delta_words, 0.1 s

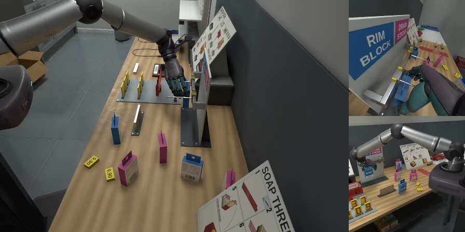R 68 533 848, 45 90 -1, -2 0 -100, 84, tips 15 -2 125, 21 96 125, 4 96 126, -12 97 122, -27 93 108. Camera 702, 2 63 77, 100 -4 0

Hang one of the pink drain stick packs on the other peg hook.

R left 44 up 1 near 6 cw 1 open 6t500497500i500503500m500503500r500503500l499506497
